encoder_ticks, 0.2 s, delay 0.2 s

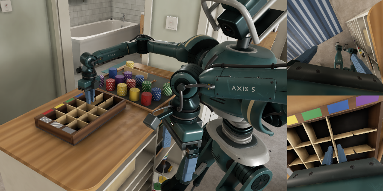R joints 83 60 -91 80 -93 82 68, 506 -406 71, 0 0 -100, -74 -67 0, 16. L joints -28 128 38 119 121 -78 47, 370 259 252, 0 0 -100, 0 -100 0, 110. Torso joints 427. Base. Camera 609 661 659, -30 -84 -46, -95 31 6
2989,2735,1016,2961,995,2985,2823,16,1732,3506,2485,3406,3429,1161,2588,110,427,0,0,2048

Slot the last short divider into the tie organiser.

3036,2882,1044,3066,984,3047,2789,16,1732,3506,2485,3406,3429,1161,2588,110,427,0,0,2048
